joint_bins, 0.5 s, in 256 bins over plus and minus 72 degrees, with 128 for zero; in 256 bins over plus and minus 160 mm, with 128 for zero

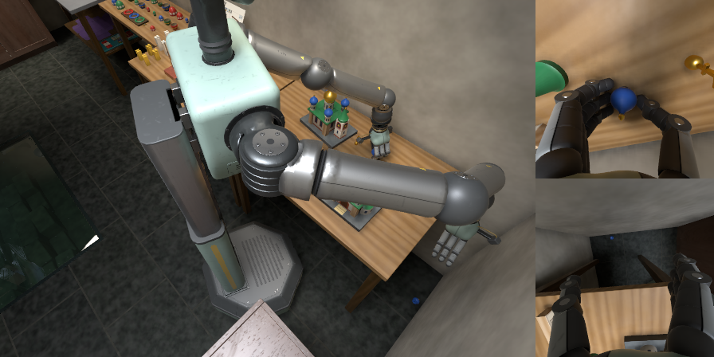R joints 86 37 -125 64 -57 1 -79, 622 -421 916, 8 -19 -98, -93 -36 -1, 126, tips 0 -76 145, 23 74 147, 0 74 147, -23 74 147. L joints 65 -10 -115 12 -52 11 25, 665 63 820, 14 -5 -99, 14 99 -3, 33, tips 0 24 144, 23 -24 146, 0 -26 147, -23 -23 146. Torso joints 893. Base. Camera -33 -574 1865, 16 54 -82, 93 -36 -5

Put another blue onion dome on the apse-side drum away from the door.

128 128 128 128 128 128 128 255 128 128 128 128 128 128 128 128 128 128 128 128 135 143 145 158 122 108 130 33 128 127 128 128 129 128 128 130 128 128 129 128 128 128 128 128
